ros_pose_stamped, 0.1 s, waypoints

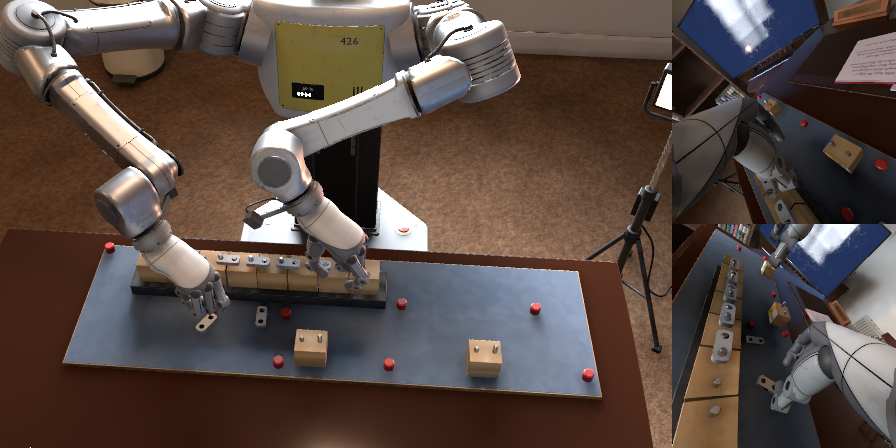R 652 -176 65, 2 4 -100, 51 86 5, 14, tips 16 29 122, 18 72 124, 7 47 80, -11 44 71. L 639 50 136, 0 0 -100, -38 -93 0, 17, tips 16 -27 122, 18 -74 124, 7 -47 80, -11 -43 71. Base. Camera 1442 102 1116, -69 -5 -72, -7 100 1
right_pose: {position: {x: 0.6517, y: -0.1757, z: 0.0650}, orientation: {x: 0.266, y: 0.964, z: 0.022, w: 0.005}}
right_gripper: {position: 0.0140}
right_thumb: {thumb_x: 0.0162, thumb_y: 0.0294, thumb_z: 0.1223}
right_index: {index_x: 0.0178, index_y: 0.0722, index_z: 0.1239}
right_middle: {middle_x: 0.0068, middle_y: 0.0470, middle_z: 0.0803}
right_ring: {ring_x: -0.0106, ring_y: 0.0437, ring_z: 0.0712}
left_pose: {position: {x: 0.6392, y: 0.0501, z: 0.1364}, orientation: {x: -0.981, y: 0.192, z: 0.001, w: 0.001}}
left_gripper: {position: 0.0172}
left_thumb: {thumb_x: 0.0158, thumb_y: -0.0271, thumb_z: 0.1221}
left_index: {index_x: 0.0176, index_y: -0.0743, index_z: 0.1236}
left_middle: {middle_x: 0.0070, middle_y: -0.0467, middle_z: 0.0797}
left_ring: {ring_x: -0.0107, ring_y: -0.0431, ring_z: 0.0713}
base: {forward: 0.0000, left: 0.0000, turn_left: 0.000}

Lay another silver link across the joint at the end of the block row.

right_pose: {position: {x: 0.6525, y: -0.1761, z: 0.0180}, orientation: {x: 0.266, y: 0.964, z: 0.023, w: 0.006}}
right_gripper: {position: 0.0142}
right_thumb: {thumb_x: 0.0162, thumb_y: 0.0292, thumb_z: 0.1223}
right_index: {index_x: 0.0177, index_y: 0.0723, index_z: 0.1240}
right_middle: {middle_x: 0.0067, middle_y: 0.0470, middle_z: 0.0806}
right_ring: {ring_x: -0.0106, ring_y: 0.0436, ring_z: 0.0704}
left_pose: {position: {x: 0.6397, y: 0.0501, z: 0.1365}, orientation: {x: -0.981, y: 0.192, z: 0.002, w: 0.001}}
left_thumb: {thumb_x: 0.0154, thumb_y: -0.0264, thumb_z: 0.1218}
left_index: {index_x: 0.0176, index_y: -0.0742, index_z: 0.1235}
left_middle: {middle_x: 0.0070, middle_y: -0.0466, middle_z: 0.0789}
left_ring: {ring_x: -0.0106, ring_y: -0.0431, ring_z: 0.0714}
base: {forward: 0.0002, left: -0.0001, turn_left: 0.000}
